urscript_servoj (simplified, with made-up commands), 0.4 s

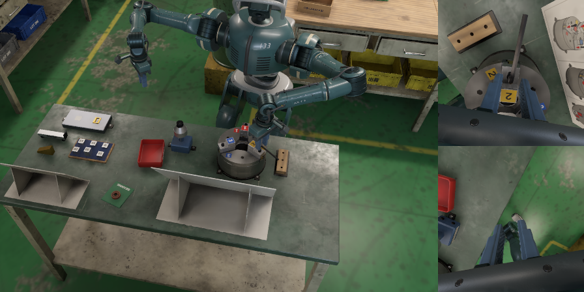R joints 126 85 -114 118 -82 99 67, 351 -391 206, 1 0 -100, -56 -83 -1, 22. L joints 119 44 -119 110 108 -76 126, 426 190 174, -1 0 -100, 92 -39 -1, 26. Torso joints 387. Base. Camera 1415 486 1326, -59 -29 -75, -44 90 1
right: servoj([2.2070, 1.4855, -1.9874, 2.0657, -1.4290, 1.7275, 1.1758])
right: rq_move(205)
left: servoj([2.0825, 0.7638, -2.0783, 1.9230, 1.8779, -1.3299, 2.1986])
left: rq_move(195)
set_torso([0.387])
set_base([0.000, 0.000, 0.0000])

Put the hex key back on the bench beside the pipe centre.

left: servoj([2.0655, 0.7671, -2.0827, 1.9264, 1.8621, -1.3130, 2.1982])
set_base([0.000, 0.000, 0.0001])
